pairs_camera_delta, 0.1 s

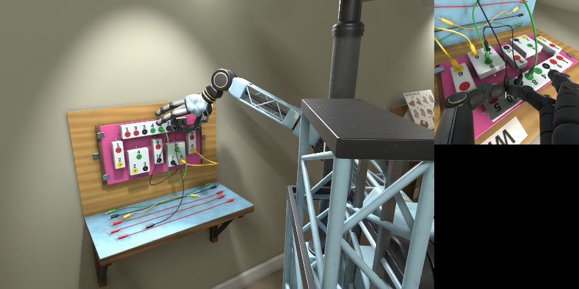R -161 -72 1212, -69 61 39, -70 -41 -59, 4, tips 0 -16 159, 30 92 177, 0 12 161, -30 93 177. Base. Camera 1342, -1 -96 -29

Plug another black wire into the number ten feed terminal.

position x=+6 y=+2 z=-8 grip=-4 thumb thumb_x=+0 thumb_y=+9 thumb_z=-6 index index_x=+0 index_y=+1 index_z=+0 middle middle_x=+0 middle_y=-14 middle_z=-8 ring ring_x=+0 ring_y=+1 ring_z=-1 | base forward=+0 left=+0 turn_left=+0.0
